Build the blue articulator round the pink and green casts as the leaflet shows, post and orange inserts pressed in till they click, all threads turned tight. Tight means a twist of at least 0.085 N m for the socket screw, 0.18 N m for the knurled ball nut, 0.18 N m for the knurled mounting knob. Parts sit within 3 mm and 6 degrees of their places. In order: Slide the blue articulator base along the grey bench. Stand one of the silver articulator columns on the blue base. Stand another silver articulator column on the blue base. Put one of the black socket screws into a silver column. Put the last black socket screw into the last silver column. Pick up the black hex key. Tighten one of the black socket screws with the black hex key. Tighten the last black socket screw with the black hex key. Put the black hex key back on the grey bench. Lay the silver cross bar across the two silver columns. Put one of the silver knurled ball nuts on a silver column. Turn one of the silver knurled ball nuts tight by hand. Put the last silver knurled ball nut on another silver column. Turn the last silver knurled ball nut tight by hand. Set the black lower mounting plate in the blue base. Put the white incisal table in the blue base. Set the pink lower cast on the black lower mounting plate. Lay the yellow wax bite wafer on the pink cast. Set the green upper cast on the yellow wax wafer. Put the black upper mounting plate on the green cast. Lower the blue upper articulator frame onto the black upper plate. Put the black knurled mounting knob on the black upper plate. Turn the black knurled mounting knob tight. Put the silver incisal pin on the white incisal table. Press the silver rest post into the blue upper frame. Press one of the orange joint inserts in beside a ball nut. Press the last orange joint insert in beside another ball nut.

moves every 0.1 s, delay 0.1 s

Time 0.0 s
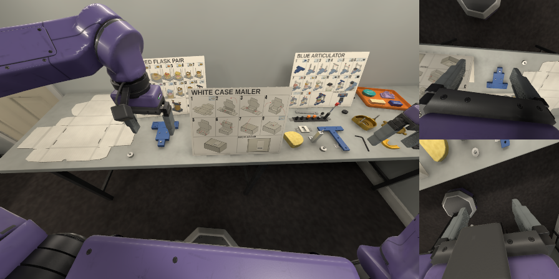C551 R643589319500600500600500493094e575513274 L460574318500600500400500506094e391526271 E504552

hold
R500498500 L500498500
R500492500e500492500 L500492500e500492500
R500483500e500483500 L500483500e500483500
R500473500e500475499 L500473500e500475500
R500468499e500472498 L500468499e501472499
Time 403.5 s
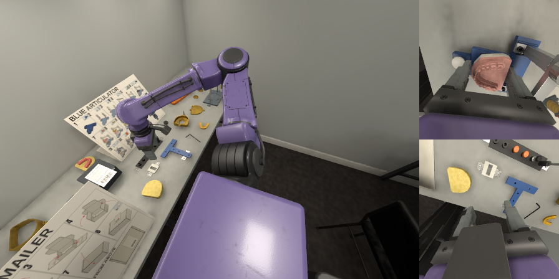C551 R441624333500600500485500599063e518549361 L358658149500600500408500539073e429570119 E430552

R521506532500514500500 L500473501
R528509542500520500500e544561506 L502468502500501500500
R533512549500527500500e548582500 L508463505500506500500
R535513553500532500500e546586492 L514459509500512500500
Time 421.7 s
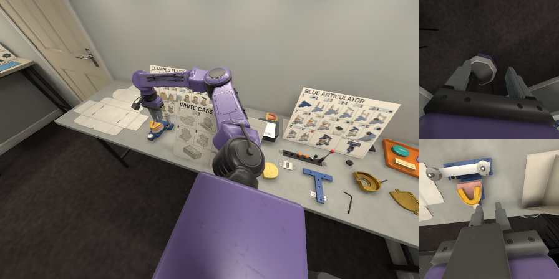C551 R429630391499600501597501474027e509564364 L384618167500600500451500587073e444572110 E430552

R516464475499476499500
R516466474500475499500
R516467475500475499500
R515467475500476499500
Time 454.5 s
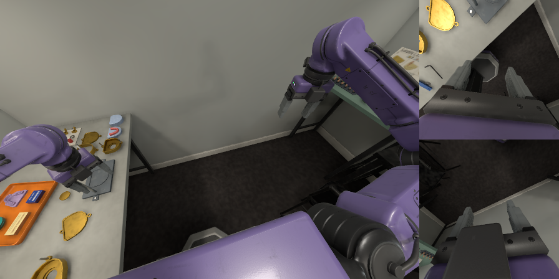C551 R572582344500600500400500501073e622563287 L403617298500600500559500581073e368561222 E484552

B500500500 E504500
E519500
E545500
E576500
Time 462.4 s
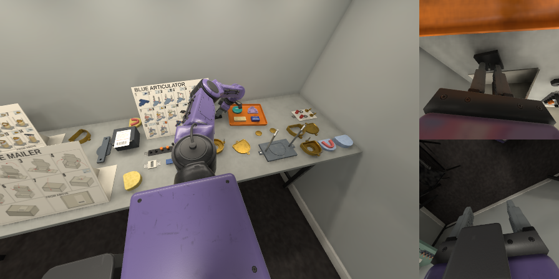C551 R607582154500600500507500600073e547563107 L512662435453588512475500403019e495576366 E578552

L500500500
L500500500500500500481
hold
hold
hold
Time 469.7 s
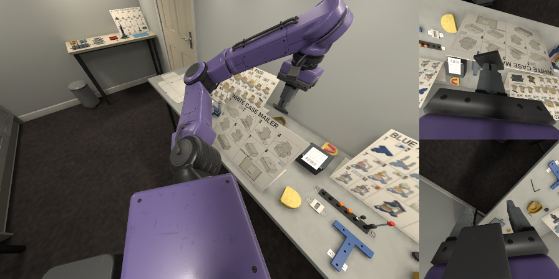C551 R607582154500600500507500600073e548563107 L563575349500600500437500578004e491561365 E578552

L500499499 B508500547
R499500498 B506500533
L501499499 B503500518
R499500498
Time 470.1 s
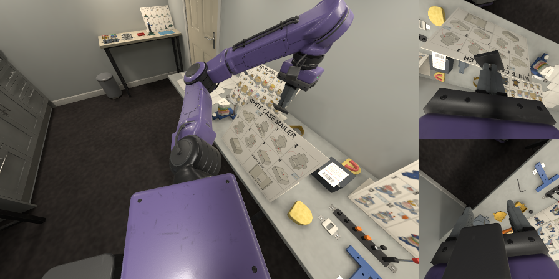C551 R607582154500600500507500600073e547563107 L563575349500600500437500578004e491561365 E578552

R498499498 L501499498500501500500
hold
R500500499
hold
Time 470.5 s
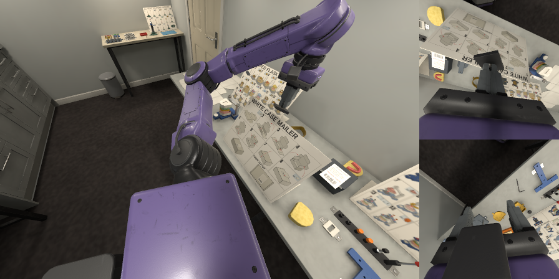C551 R607582154500600500507500600073e548563107 L563574349500600500438500579004e492561366 E578552

hold
L499500500
hold
hold
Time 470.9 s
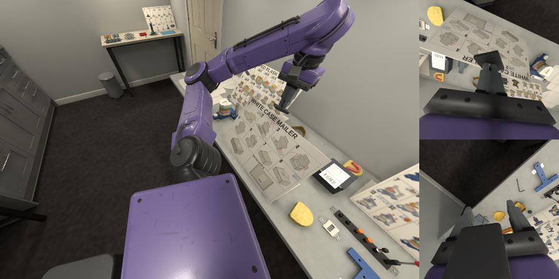C551 R607582154500600500507500600073e547563107 L563575349500600500438500579004e492561365 E578552

hold
hold
L506500510500499500500
L512500521501497499500
L517500539502495498500e504495499
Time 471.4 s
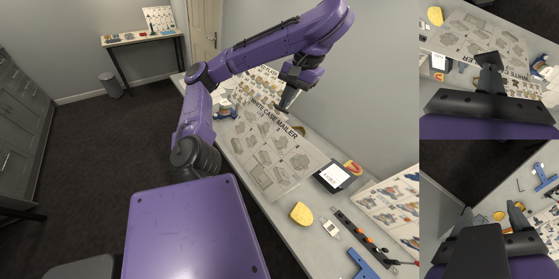C551 R607582154500600500507500600073e548563107 L564575350500600500438500578004e493561365 E578552

L517500554503493496500e501495499
L512500566504491495500e500499500
L505500572505489495500
L497501573506487495500
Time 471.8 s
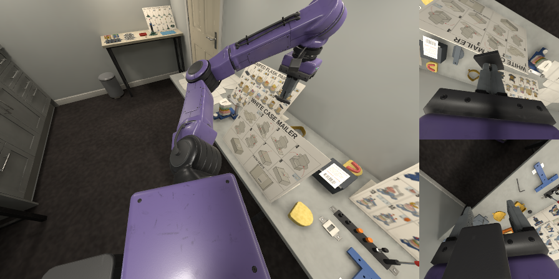C551 R607582154500600500507500600073e547563107 L569575368504600502431501573004e493560365 E578552

L490502573507486495500
L484503572507485494500
L479504571508484494500
L473506570508484494500
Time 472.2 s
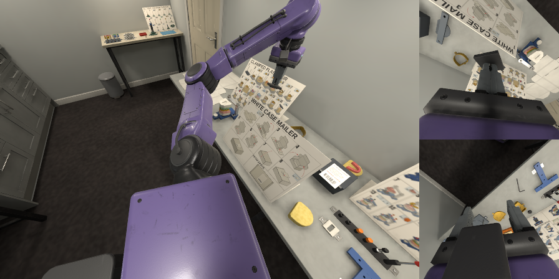C551 R607582154500600500507500600073e547563107 L567575389508599509422500563004e492562365 E578552

L469508568509483495500
L463512565509483496500
L460514561510483496500
L456519556510483496500
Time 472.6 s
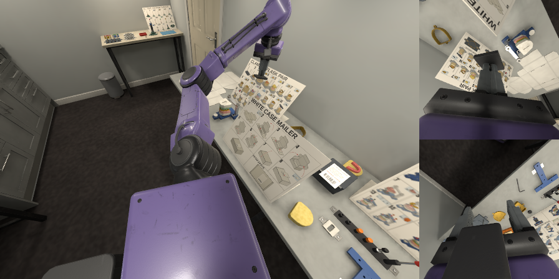C551 R607582154500600500507500600073e547563107 L556579414511597521410501544004e485566366 E578552

L453525551510483497500
L452533544509484497500
L453541536509484498500
L457550527509485498500
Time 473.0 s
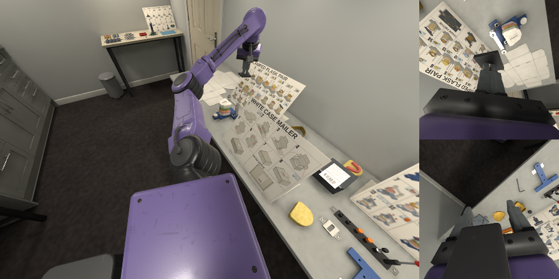C551 R607582154500600500507500600073e547563107 L540588431509594533404500526004e475573364 E578552

L462557519508486499500e462520488
L469562512508487499500e465518487
L476565507507488499500
L484565503506490499500
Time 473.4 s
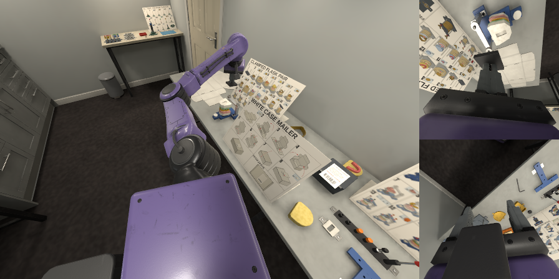C551 R607582154500600500507500600073e548563107 L528607438504590543400500510004e464579360 E578552

L490562501505492499500
L495552500503494500500
L497540500
L499523500
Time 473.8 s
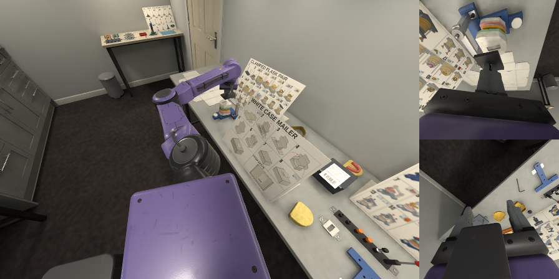C551 R607582154500600500507500600073e548563107 L524627438500588548400500500004e460581358 E578552

hold
hold
hold
L500500500
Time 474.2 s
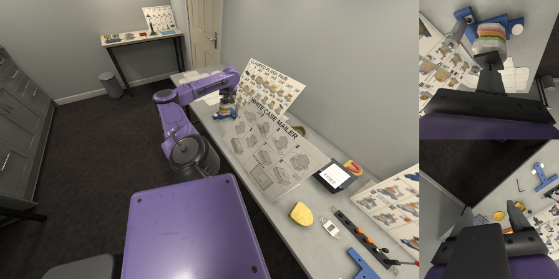C551 R607582154500600500507500600073e548563107 L524631439499588548400500499004e460581358 E578552

L499502500
L498504501
L497505502
L498506502
L499507501
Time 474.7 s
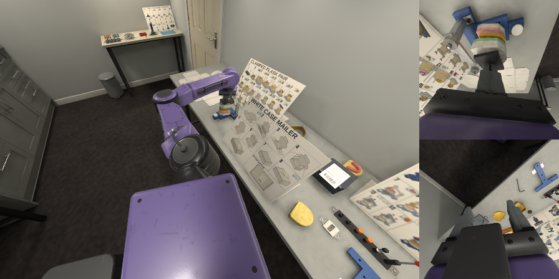C551 R607582154500600500507500600073e547563107 L523632439499588548400500499004e460581358 E578552

L500507500
L500505500
hold
L500502500500500499500
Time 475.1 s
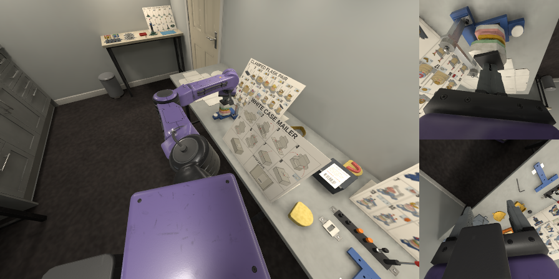C551 R607582154500600500507500600073e547563107 L523634439499588548400500499004e460581358 E578552

hold
hold
L500500501500500500500
hold
hold
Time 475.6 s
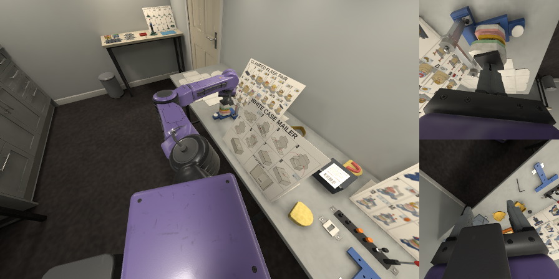C551 R607582154500600500507500600073e548563107 L523634439500588548400500499004e460581358 E578552

hold
hold
L500501500500500500511
hold
hold
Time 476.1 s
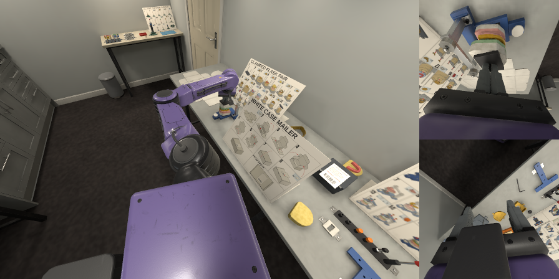C551 R607582154500600500507500600073e547563107 L523635439500588548400500499015e460581358 E578552

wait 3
E494500
E476500
E449500
E417500
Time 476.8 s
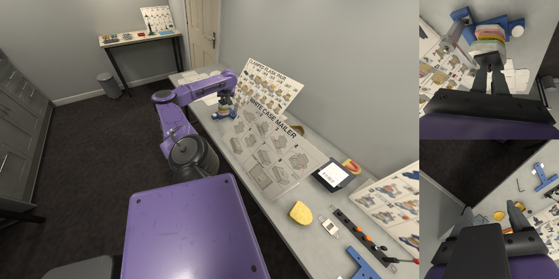C551 R611582159500600500503500600073e553563109 L514635440498588548400500495015e455581356 E575552

E387500
E361500
E342500
E330500
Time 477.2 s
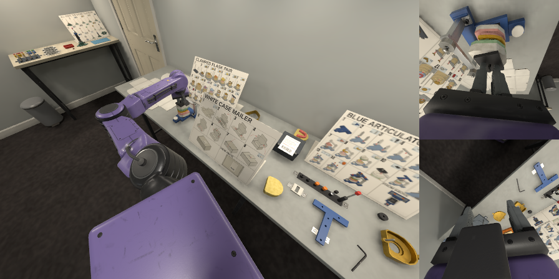C551 R632582214500600500459500591073e601563144 L422635426477588542412500452015e405581324 E549552

E328500
E334500
E350500
E372500
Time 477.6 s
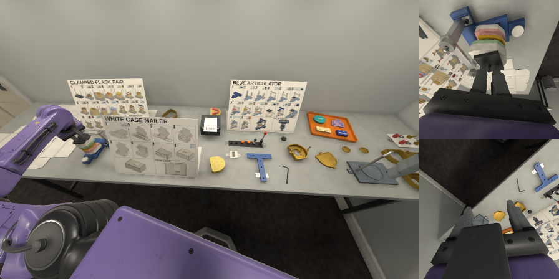C551 R613582303500600500410500544073e634563230 L316635331455588518463500407015e368581242 E509552

E401500
E435500
hold
hold
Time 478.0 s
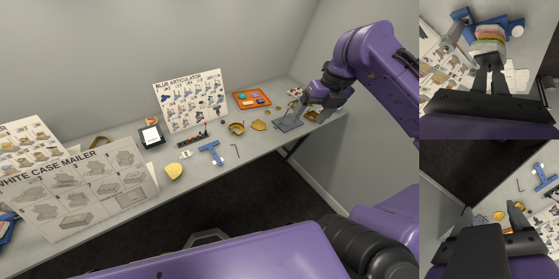C551 R576582341500600500400500504073e624563283 L292635250452588499503500400015e375581189 E486552

hold
hold
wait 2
L500498500
L500491500
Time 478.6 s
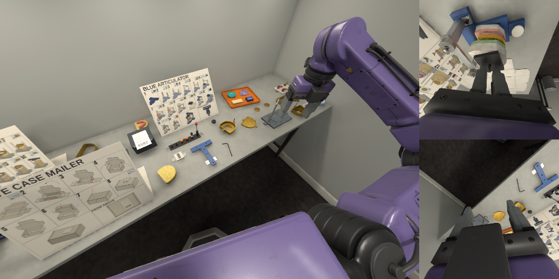C551 R572582344500600500400500501073e622563287 L292635244452588497506500400015e377581185 E484552

L501481500
L501470500500501500500
L502462500
L507451499500503499500
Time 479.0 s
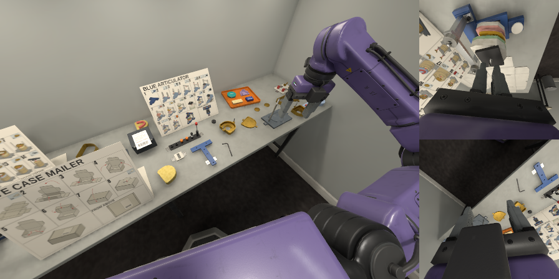C551 R572582344500600500400500501073e622563287 L292628244452588497506500400015e377581184 E484552

L514443499500504498500
L527442500500505497500
L540446502500506497500
L553458506499506497500
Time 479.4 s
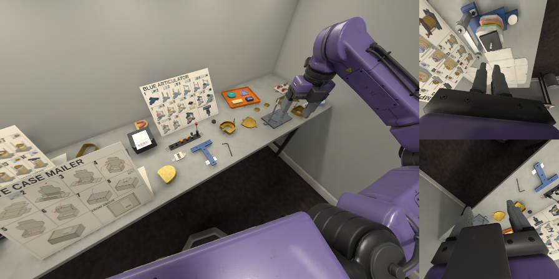C551 R572582344500600500400500501073e623563287 L298610244454589500501501400015e378581182 E484552

L562470510499507497524
L567482515499507496500
L570491519499508495500
L570497521499508495500e506497491
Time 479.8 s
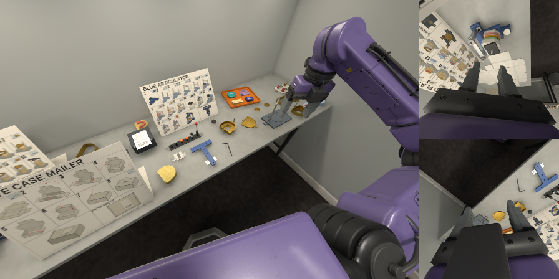C551 R572582344500600500400500501073e622563287 L318599247456590503493500400039e381581177 E484552

L570502524499508495500e503497495
L570505525499508495500
L570507527499509494500
L569509528499510494500
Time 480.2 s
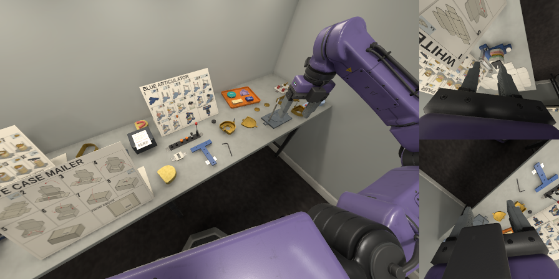C551 R572582344500600500400500501073e622563287 L341599255461592507484500401039e382579176 E484552

L568510529499510494500
L568512530499510495500
L568513531498510495500
L568514532498510494500
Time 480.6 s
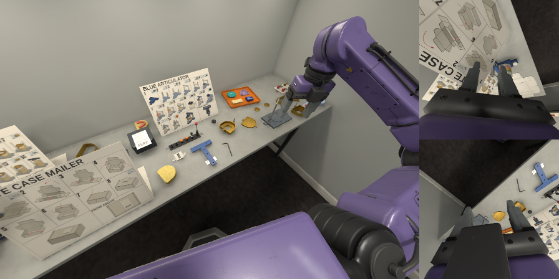C551 R572582344500600500400500501073e622563287 L364602265466594510472500404039e379575181 E484552

L567514533498511494500
L566514533498511494500
L566515534498511494500
L565516534498511495500
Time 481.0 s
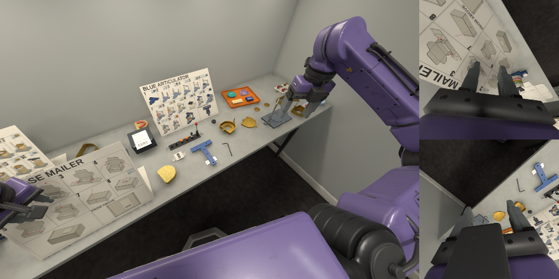C551 R572582344500600500400500501073e622563287 L386607276473596511461500408039e371572195 E484552

L565516535498511495500
L565516535498511495500
L564516536498511495500
L563517536498510495500
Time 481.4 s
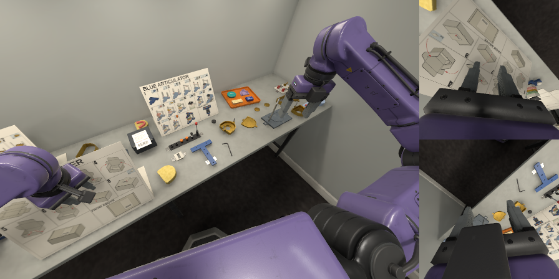C551 R572582344500600500400500501073e622563287 L404611286478597511451499413039e367570213 E484552

L563517537498510495500
L562518538497510495500
L562518539497511495500e522504573
L561518540497511495500e528508569
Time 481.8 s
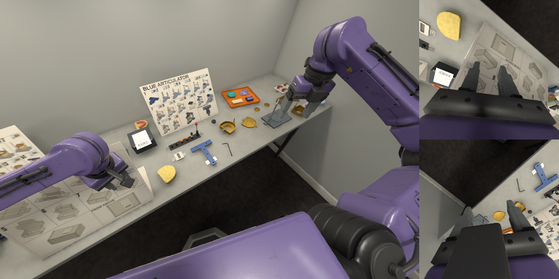C551 R572582344500600500400500501073e622563287 L427618300485598510440499420039e371567245 E484552

L561519540498510495500e535512566
L560519540498510496500e538513561
L559519541498509496500e543514556
L558519542498509496500e545516550
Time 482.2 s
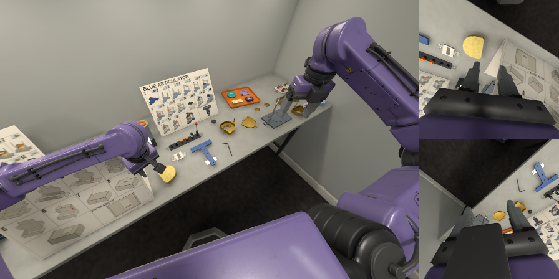C551 R572582344500600500400500501073e622563287 L447624314490599507431499428039e384571267 E484552

L557520543498509496500e548517545
L556521544498509496500e552518541
L555522545498509497500e555520536
L553523546498508497500e559520532
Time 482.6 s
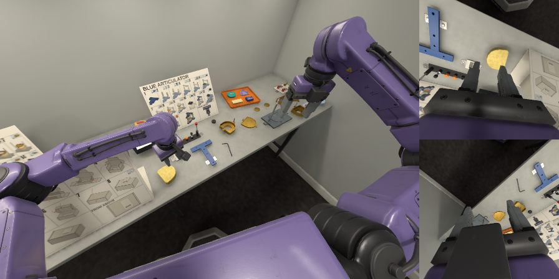C551 R572582344500600500400500501073e622563287 L466630328495600505424499435039e401577281 E484552

L551523547498507497500e562520527
L548525548499507497500e564518522
L546527549499507498500e571519517
L540532549500506498500
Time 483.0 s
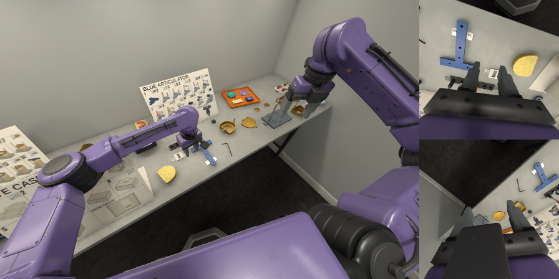C551 R572582344500600500400500501073e622563286 L482638344498600501419499442039e422583290 E484552

L534535545499505498500
L522534533500504498500
L512529521
L504520509
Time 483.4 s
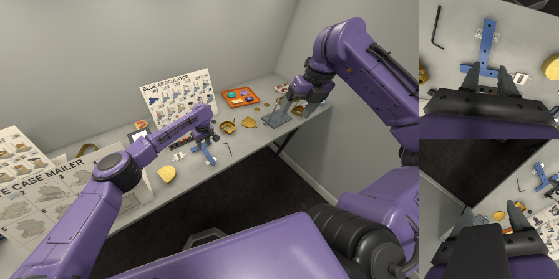C551 R572582344500600500400500501073e622563286 L492648357499600499416499446039e442586291 E484552

hold
hold
L499501501
hold
